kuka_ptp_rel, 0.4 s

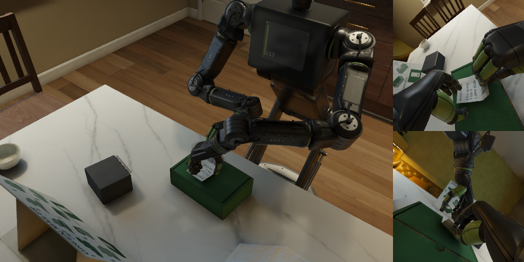R joints 25 17 -72 115 -48 -84 74, 455 -12 860, 68 -3 -73, 73 -4 69, 0, tips 15 43 123, 21 55 124, 4 52 124, -12 49 120, -28 52 109. L joints 70 20 -73 75 86 -66 -31, 531 6 865, -2 8 -100, -19 98 8, 42, tips 15 -18 124, 21 -75 126, 4 -75 126, -12 -75 122, -27 -77 109. Torso joints 392. Base. Camera 1212 498 1713, -61 -48 -64, -62 78 1

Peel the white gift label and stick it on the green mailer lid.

R: PTP_REL {A1 -0.14, A2 0.01, A3 -0.08, A4 0.00, A5 -0.18, A6 -0.01, A7 0.08}
R: SET_thumb({thumb_x 0.1, thumb_y 1.4, thumb_z -0.9})
R: SET_index({index_x -0.1, index_y -1.7, index_z -0.2})
R: SET_middle({middle_x 0.4, middle_y -0.9, middle_z -0.2})
L: PTP_REL {A1 -0.24, A2 -0.07, A3 -0.08, A4 -0.05, A5 -0.18, A6 0.23, A7 -0.03}
L: GRIP(41.2)
